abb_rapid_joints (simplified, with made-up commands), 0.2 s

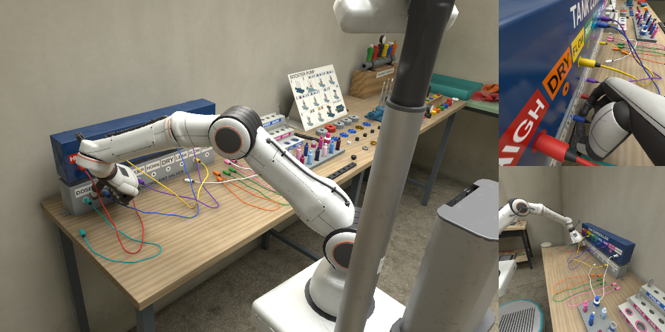R joints -31 48 67 -60 69 130, 800 283 44, 49 25 -83, 10 -97 -23, 6, tips 25 47 154, 25 87 157, 9 63 95, -14 60 83, -31 57 76. Torso joints 474. Base. Camera -294 652 746, 66 -60 -46, -65 -76 6
MoveAbsJ [-30.9,47.8,67.4,-60.2,69.3,129.7], v10, fine, tool0;
g_MoveTo 6.0;
Set_thumb [24.8,47.4,154.3];
Set_index [25.5,86.6,157.2];
Set_middle [9.3,62.7,94.7];
Set_ring [-13.8,59.7,82.9];
Set_little [-31.1,57.4,76.2];
Set_torso [473.6];
Set_base [0.0,0.0,0.0];

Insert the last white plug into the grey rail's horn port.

MoveAbsJ [-30.9,47.6,67.6,-60.2,69.2,129.7], v10, fine, tool0;
Set_thumb [24.9,47.5,154.3];
Set_index [25.5,86.1,156.7];
Set_middle [9.3,62.7,102.7];
Set_ring [-13.8,57.7,91.9];
Set_little [-31.1,57.4,81.2];
Set_base [0.3,0.0,0.0];
